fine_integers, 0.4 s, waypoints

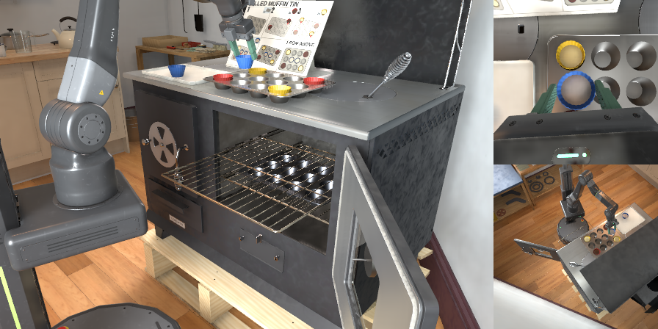R 647 218 1102, 41 15 -90, 33 -94 0, 66. Base. Camera -34 -954 1294, 46 79 -40, 86 -51 0
64704,21843,110159,-29456,-5046,-6720,6570,0,0,0

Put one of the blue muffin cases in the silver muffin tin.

65827,15093,110195,-29902,-3695,-6783,5790,15,-18,-1
